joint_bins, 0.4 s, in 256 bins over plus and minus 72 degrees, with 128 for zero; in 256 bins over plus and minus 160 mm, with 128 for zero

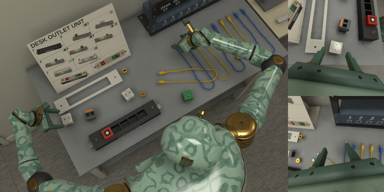R joints 83 67 -79 105 -127 64 4, 580 -330 160, 54 19 -82, 34 -94 1, 59. L joints 71 49 -64 61 -105 102 -124, 553 321 78, -8 -56 -82, -99 15 0, 65. Torso joints 288. Base. Camera 34 164 1430, 29 -16 -94, -50 -86 -1

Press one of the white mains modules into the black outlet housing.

128 128 128 128 128 128 128 136 122 125 130 132 128 119 136 151 128 128 128 128
